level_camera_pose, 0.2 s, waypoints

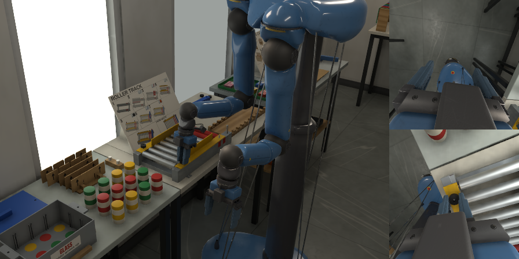R -35 996 1600, -9 99 -10, -71 0 71, 23. L 102 934 1142, -11 99 -13, -77 0 63, 94. Base. Camera 1081, 1 47 88, 100 -2 0
R491749650491599490429500571023 L525734536489599487423500563094 B500500500

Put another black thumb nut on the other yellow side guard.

R491749650491599490429500571034
